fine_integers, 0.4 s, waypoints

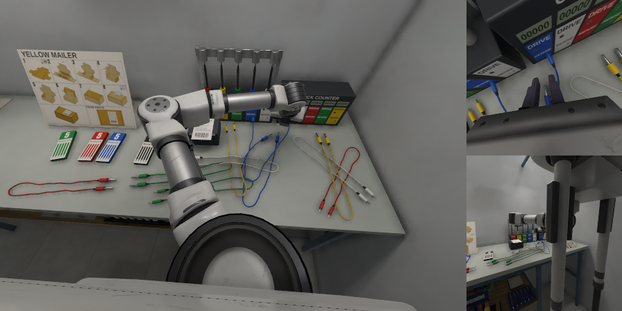R 796 -170 73, 49 -13 -86, -25 -97 1, 19. Base. Head 4 54. Camera 243 5 578, 59 4 -81, 6 -100 0
79577,-17022,7271,29411,-3629,7932,1874,0,0,0,627,9438

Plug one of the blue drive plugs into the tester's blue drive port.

75616,-10595,6938,26815,-9975,7274,2374,-2,-1,0,600,9420
